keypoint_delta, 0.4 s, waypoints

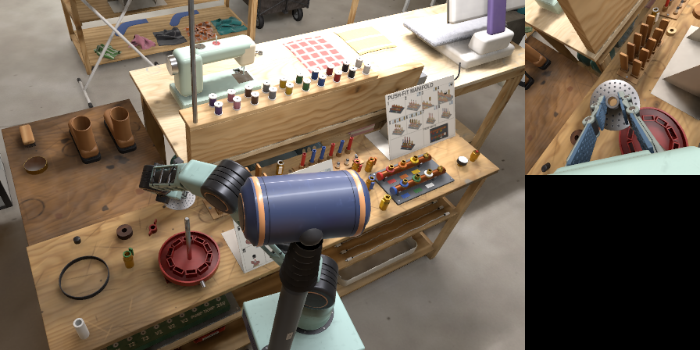R -192 1152 988, 13 83 54, 97 1 -24, 27. Base. Camera 1378, 6 72 69, 100 -8 0

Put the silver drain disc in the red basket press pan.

R520414431516500499494499503 B500500500
